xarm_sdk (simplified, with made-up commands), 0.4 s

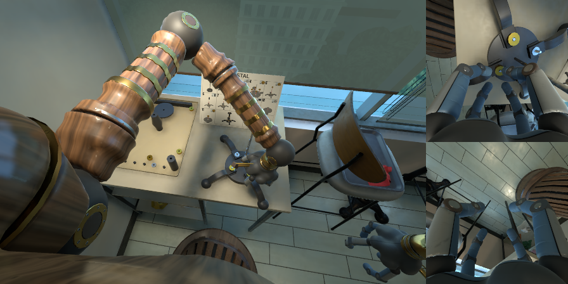R 304 -499 933, 0 0 -100, 0 100 0, 80, tips 0 -50 179, 50 0 179, 0 50 179, -50 0 179. L 459 -48 960, 15 13 -98, 41 89 18, 38, tips 0 29 179, 29 0 179, 0 -29 179, -29 0 179. Base. Camera 103 19 1702, 52 17 -84, 31 -95 0
right.set_servo_cartesian([304.1, -499.1, 933.5, 180.0, -0.1, 180.0])
right.set_gripper_position(346)
right.move_thumb(0.0, -49.7, 179.2)
right.move_index(49.5, 0.0, 179.1)
right.move_middle(0.0, 49.5, 179.1)
right.move_ring(-49.5, 0.0, 179.1)
left.set_servo_cartesian([459.0, -48.2, 959.6, 169.4, 4.7, 154.2])
left.set_gripper_position(165)
left.move_thumb(0.0, 28.8, 178.9)
left.move_index(28.7, -0.4, 178.7)
left.move_middle(0.1, -28.7, 178.5)
left.move_ring(-28.8, 0.2, 178.6)
base.move(0.0, 0.0, 0.0)

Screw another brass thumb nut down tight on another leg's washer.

right.set_servo_cartesian([303.5, -500.8, 932.9, 179.9, -0.1, 180.0])
right.move_thumb(0.0, -49.6, 179.2)
right.move_index(49.6, 0.0, 179.2)
right.move_middle(0.0, 49.6, 179.2)
right.move_ring(-49.6, 0.0, 179.2)
left.set_servo_cartesian([439.3, -29.4, 1016.9, 164.5, 4.5, 150.8])
left.set_gripper_position(166)
left.move_index(28.6, -0.6, 178.7)
left.move_middle(0.3, -29.0, 178.5)
left.move_ring(-29.2, 0.8, 178.7)
base.move(-0.1, 0.1, 0.0)
